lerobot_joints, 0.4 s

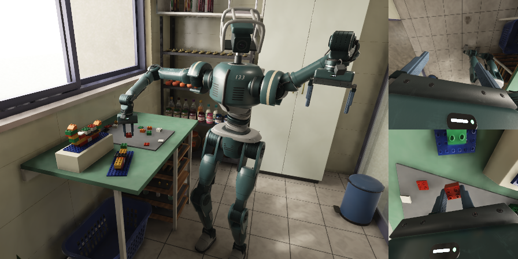R joints 71 90 -94 99 -93 68 -38, 341 -510 85, -1 0 -100, 74 -67 -1, 30. L joints 10 128 -1 94 128 -97 2, 332 479 451, 0 0 -100, 0 -100 0, 110. Torso joints 463. Base. Camera 1275 559 679, -78 -51 -37, -56 83 4
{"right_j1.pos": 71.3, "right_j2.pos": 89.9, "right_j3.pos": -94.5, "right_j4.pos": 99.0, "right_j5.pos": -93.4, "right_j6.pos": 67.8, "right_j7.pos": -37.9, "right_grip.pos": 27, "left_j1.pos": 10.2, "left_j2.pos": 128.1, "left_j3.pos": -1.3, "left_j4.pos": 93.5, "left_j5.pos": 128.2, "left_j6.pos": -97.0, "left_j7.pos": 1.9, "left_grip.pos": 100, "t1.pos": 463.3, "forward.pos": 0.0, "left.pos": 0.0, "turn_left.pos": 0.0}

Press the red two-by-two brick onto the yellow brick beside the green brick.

{"right_j1.pos": 79.5, "right_j2.pos": 73.4, "right_j3.pos": -95.3, "right_j4.pos": 90.9, "right_j5.pos": -93.1, "right_j6.pos": 74.9, "right_j7.pos": -23.0, "right_grip.pos": 18, "left_j1.pos": 10.2, "left_j2.pos": 128.1, "left_j3.pos": -1.2, "left_j4.pos": 93.4, "left_j5.pos": 128.3, "left_j6.pos": -97.1, "left_j7.pos": 1.9, "left_grip.pos": 100, "t1.pos": 462.7, "forward.pos": 0.0, "left.pos": 0.1, "turn_left.pos": 0.0}
